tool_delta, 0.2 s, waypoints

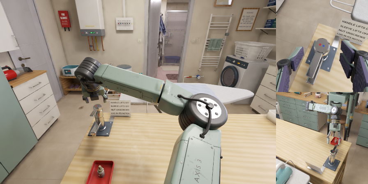R -211 319 550, -20 78 60, 95 0 33, 71. Camera 547, 0 45 89, 100 0 0

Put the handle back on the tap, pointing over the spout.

R483501468500499500520
